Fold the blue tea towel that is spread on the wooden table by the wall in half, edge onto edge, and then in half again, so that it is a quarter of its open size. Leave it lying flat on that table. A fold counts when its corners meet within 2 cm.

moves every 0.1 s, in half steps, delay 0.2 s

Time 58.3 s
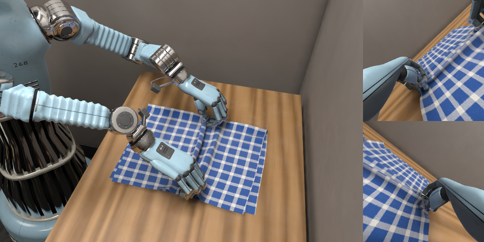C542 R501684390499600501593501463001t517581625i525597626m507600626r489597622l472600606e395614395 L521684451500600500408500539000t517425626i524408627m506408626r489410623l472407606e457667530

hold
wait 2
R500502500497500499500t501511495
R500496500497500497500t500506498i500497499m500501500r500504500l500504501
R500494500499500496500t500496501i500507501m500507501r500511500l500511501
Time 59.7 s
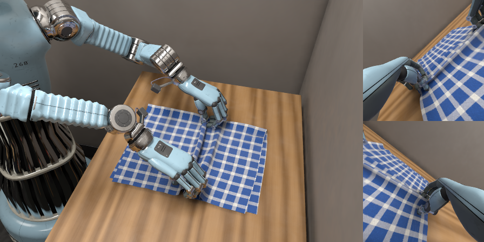C542 R500683390501600499593499463031t515564629i525611627m507611627r489611623l472614606e394612393 L521684451500600500408500539000t517425626i524408627m506408626r489410623l472407606e457667530

Rt500501499
hold
hold
hold
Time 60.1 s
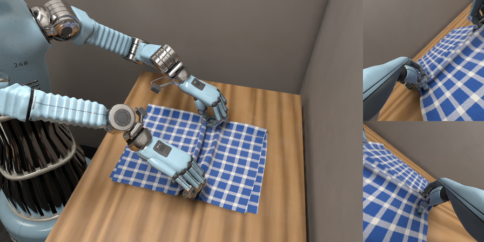C542 R500683390501600500593499463028t516567626i525611627m507611627r489611623l472614606e394611393 L521684451500600500408500539000t517425626i524408627m506408626r489410623l472407606e457667530

hold
R502502499
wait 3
R500508500
R500512500499500498500
R500510500
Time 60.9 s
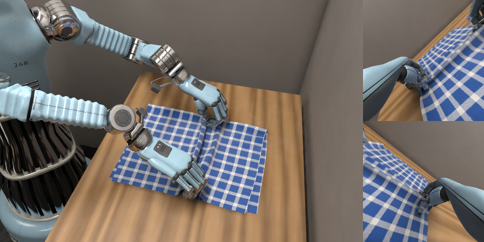C542 R500684390501600500593499463028t516567626i525611627m507611627r489611623l472614606e394612393 L521684451500600500408500539000t517425626i524408627m506408626r489410623l472407606e457667530

Rt500501500
Rm499500501
hold
Rt500495501i500507501m499507501r500506500l500506500
Rt501480501i500522500m500520501r500515501l500518500
Rt501471500i500533498m500531500r500525500l501522501
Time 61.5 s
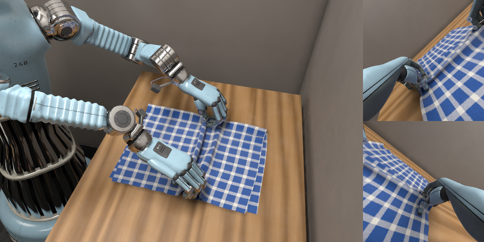C542 R500684390502600499593498463028t516566627i525611627m506611627r489613623l472615606e394612393 L521684451500600500408500539000t517425626i524408627m506408626r489410623l472407606e457667530

Rt501467498i500532497m500531498r500517500l501516500
Rt501474497i500513499m500523497r500511499
Ri500497501m500513497r500504499l500505499
Rt500503501i500495502m500499501r500501499l500502499
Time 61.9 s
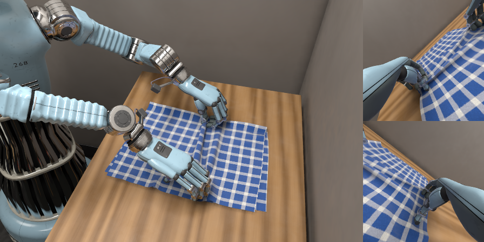C542 R500684390502600499593498463094t517535627i525645626m506647626r489635623l473637607e394612393 L521684451500600500408500539000t517425626i524408627m506408626r489410623l472407606e457667530

R498508501500500500500t499516502i500492502m500490502
Rt499524503i500489502m500486502l500499500
Rt500524502i499487502m500489501
Rm500492501r500499500l500499500
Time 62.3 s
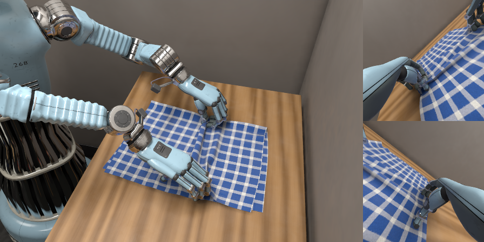C542 R500683390501600499593498463076t516545628i525636628m506639627r489636622l473639606e394612393 L521684451500600500408500539000t517425626i524408627m506408626r489410623l472407606e457667530

Ri500493500m500494500r500495500l500495500
Rt500504500m500495500r500492500l500492500
Rt500501500r500492500l500493500
R500512500501500502500m501497500r500494500l500495500
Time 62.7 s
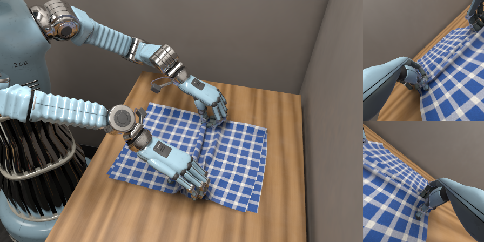C542 R500683390502600499593498463059t516555628i524629628m506632627r489632622l473634606e394612393 L521684451500600500408500539000t517425626i524408627m506408626r489410623l472407606e457667530

Ri500499500l500497500
Rt500499500r500498500
R500512500r500498500l500498500
hold
Ri500501500
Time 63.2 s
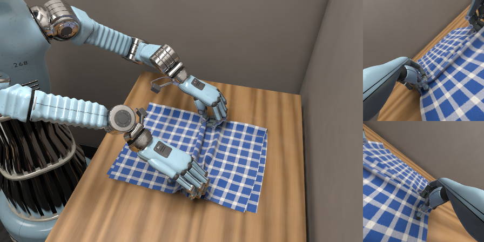C542 R500683390501600500593499463058t516555628i525628628m507629627r489624622l473627606e394612394 L521684451500600500408500539000t517425626i524408627m506408626r489410623l472407606e457667530

Rt500499500
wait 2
R496510501t500496500i500503500m500503500r500503501l500503501
R494508502t500485501i500512501m500512501r500511501l500514503
Rt500475500i500521501m500522501r500525501l500525499
R496510501t500473498i500522499m500522499r500527499l500523495
R494510502t501476496i500518498m499517498l500512495
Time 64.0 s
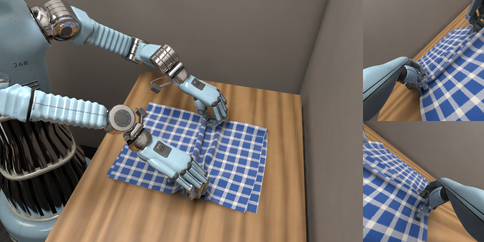C542 R500683390501600500593499463073t516547629i525636628m507637628r489632623l472638608e394612393 L521684451500600500408500539000t517425626i524408627m506408626r489410623l472407606e457667530

R494510502t501480494i500511497m499511498r500508499l500502498
R494508502t500483494i500508498l500501500
R496506501t500488495
R496504501t499500500i501502500
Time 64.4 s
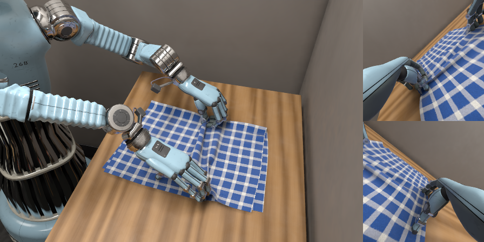C542 R499684391501600500593499463108t517518625i524658627m506659626r489656622l473654604e393611392 L521684451500600500408500539000t517425626i524408627m506408626r489410623l472407606e457667530

R494504502t500505502i501500500m500499501
Rt500506502i501498500m500497501l500499501
R496502501t500506502i500497501m500496501
R494504502i500497501m500495501
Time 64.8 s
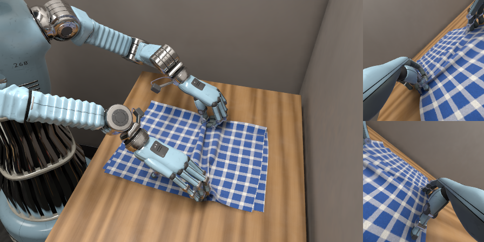C542 R498684391501600499593499463108t516517624i525661626m506661626r489656622l472656603e392611392 L521684451500600500408500539000t517425626i524408627m506408626r489410623l472407606e457667530

R494504502t500503501i500497502m500495502l500501500
R494504502t499501500i500497501
Rt499499500i500497501m500496502
R494506502t499497499m500496501
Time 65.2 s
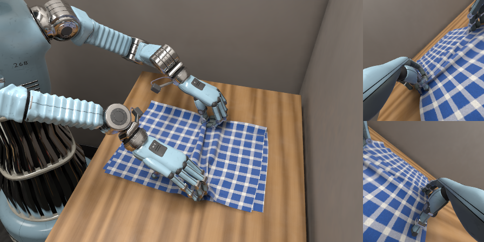C542 R497684391501600500593499463108t516521626i525657627m506657627r489656622l472655603e392610391 L521684451500600500408500539000t517425626i524408627m506408626r489410623l472407606e457667530

R494506502t499496499i500498501
R494506502t500496498i500498500
R494506502t500496498
hold
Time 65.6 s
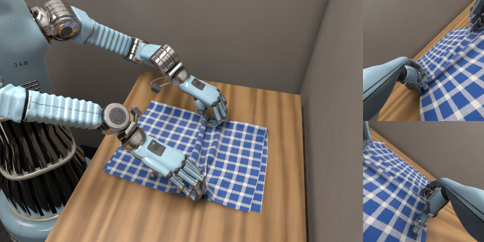C542 R496684392502600499593498463108t515518625i525655628m506655627r489656622l472654604e391610390 L521684451500600500408500539000t517425626i524408627m506408626r489410623l472407606e457667530

R496506501t501503502
Rt501505502i499500500
Rt501505502
Rt500504501i500501500
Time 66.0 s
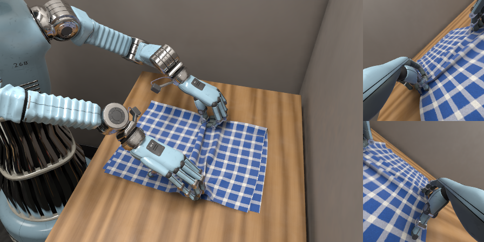C542 R496684392502600499593498463108t516517625i525654627m506655627r489656622l472654604e391610390 L521684451500600500408500539000t517425626i524408627m506408626r489410623l472407606e457667530

Rt500503500
R500506500t500503500
hold
hold
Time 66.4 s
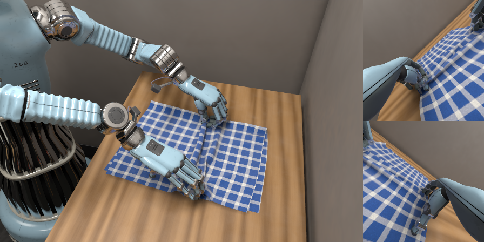C542 R495684392501600500593499463108t516523626i525655627m506655627r489656622l472654604e391610390 L521684451500600500408500539000t517425626i524408627m506408626r489410623l472407606e457667530

hold
R498500501t500504501i500493500m500492500r500493500l500496502
R494494500t500508502i500488500m500488500r500488500l500489502
R490482501500500500500t500512500i500488500m500488500r500488500l500488501
R484472501499500498500t500511500i500488500m500488500r500488500
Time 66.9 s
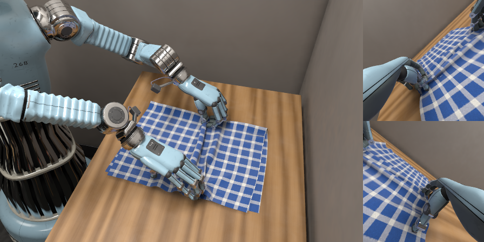C542 R495683392501600500593499463103t516529627i525648627m506648627r489649623l473649609e391609389 L521684451500600500408500539000t517425626i524408627m506408626r489410623l472407606e457667530

R470470504499500496500t500510500i500488500m500488500r500488500l499492497
R457474504499498496500i500488500m500488500r500488500l500490499
R447482505499498496500i500488500m500488500r500488500l500489499
R442490505498498494500t500505498i500495500m500495500r500495500l500495500e459480465
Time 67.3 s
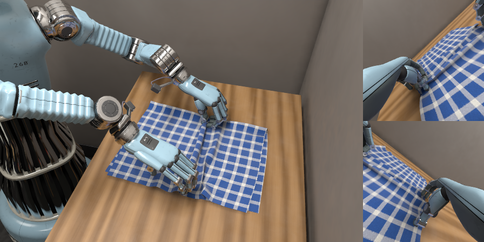C542 R490678393503600499593497463079t516539630i525634627m506634627r489635622l472636607e385603384 L521684451500600500408500539000t517425626i524408627m506408626r489410623l472407606e457667530

R441500505498498494500t500505499i500496500m500496500r500495500l500497500
R442506505499500496500t500511500i500498500
R446512503499500496500t500504501i500494500m500496500
R451518504499498496500t500504500i500499500m500499500
